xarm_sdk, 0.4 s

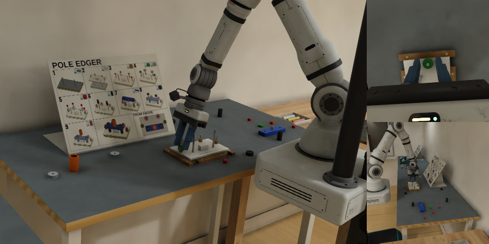R 423 229 48, 3 29 -96, 100 -9 0, 31. Base. Camera -563 1262 614, 65 -68 -33, -70 -71 8
arm.set_servo_cartesian([422.7, 228.6, 48.4, -180.0, -17.0, 84.6])
arm.set_gripper_position(236)
base.move(0.0, 0.0, 0.0)

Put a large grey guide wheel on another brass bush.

arm.set_servo_cartesian([434.2, 269.9, 76.0, -180.1, -16.5, 84.6])
arm.set_gripper_position(321)
base.move(0.2, 0.0, 0.0)
